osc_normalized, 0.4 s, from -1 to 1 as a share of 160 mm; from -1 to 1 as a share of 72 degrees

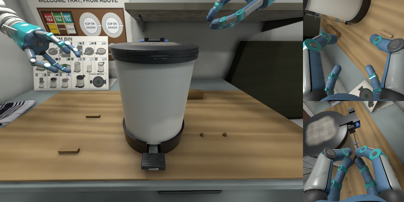R 494 -153 305, 17 80 -58, 42 -59 -69, 13, tips 0 -13 123, 13 0 123, 0 13 123, -13 0 123. L 518 266 203, -6 -79 -61, -91 30 -30, 76, tips 0 45 123, 45 0 123, 0 -44 123, -44 0 123. Base. Head 0 32. Camera 166 0 273, 85 0 -52, 0 -100 0

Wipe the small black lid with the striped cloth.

[-0.122, -0.198, 0.143, -0.212, -0.056, 0.018, 0.79, 0.000, 0.000, 0.000, 0.000, 0.000, 0.000, 0.000, 0.000, 0.000, 0.000, 0.000, 0.000, -0.055, 0.567, -0.151, 0.199, -0.045, -0.033, -0.20, 0.000, 0.000, 0.000, 0.000, 0.000, 0.000, 0.000, 0.000, 0.000, 0.000, 0.000, 0.000, 0.000, 0.000, 0.000, 0.000, 0.000]
